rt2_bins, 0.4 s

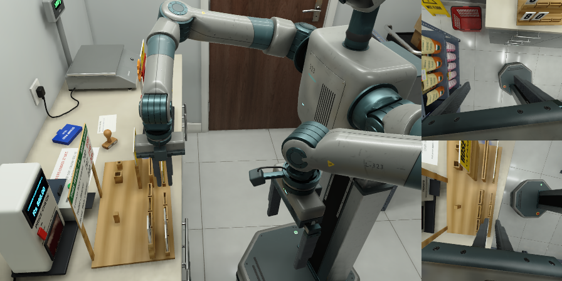R 602 24 181, -1 -1 -100, -99 16 1, 20. L 385 354 284, 0 0 -100, 0 -100 0, 128. Base. Camera 674 746 937, -21 -73 -64, -96 27 1

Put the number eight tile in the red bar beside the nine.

0 140 188 103 127 127 130 215 128 128 128 128 128 128 0 128 128 128
